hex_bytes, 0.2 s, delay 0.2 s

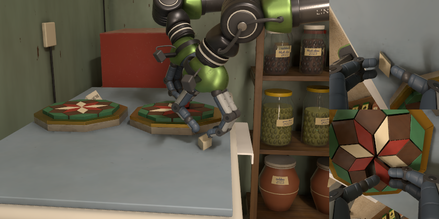R 48 215 969, -1 100 0, -60 -1 80, 15, tips 0 -16 129, 12 16 131, -12 16 130. L 74 235 753, 0 100 0, -83 0 56, 23, tips 0 20 130, 12 -20 131, -12 -19 131. Base. Camera 273, 0 24 97, 100 2 0

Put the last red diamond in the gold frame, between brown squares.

7F282383E800800800FFF800800800800800800800800800808806824800800800D23800800800800800800800800800800800800
